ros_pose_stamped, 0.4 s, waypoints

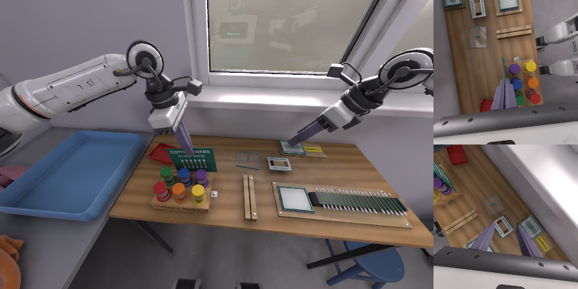R 525 -249 171, 30 30 -91, 70 -71 0, 59. L 460 104 159, 0 -20 -98, -100 4 0, 1. Base. Camera 152 4 489, 72 3 -70, 5 -100 0
right_pose: {position: {x: 0.5250, y: -0.2488, z: 0.1708}, orientation: {x: -0.904, y: -0.369, z: -0.199, w: 0.082}}
right_gripper: {position: 0.0588}
left_pose: {position: {x: 0.4602, y: 0.1038, z: 0.1587}, orientation: {x: 0.690, y: -0.717, z: 0.072, w: 0.072}}
left_gripper: {position: 0.0012}
base: {forward: 0.0000, left: 0.0000, turn_left: 0.000}

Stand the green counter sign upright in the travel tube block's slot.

right_pose: {position: {x: 0.5251, y: -0.2487, z: 0.1708}, orientation: {x: -0.904, y: -0.369, z: -0.199, w: 0.082}}
left_pose: {position: {x: 0.4585, y: 0.1146, z: 0.1545}, orientation: {x: 0.688, y: -0.718, z: 0.072, w: 0.073}}
left_gripper: {position: 0.0000}
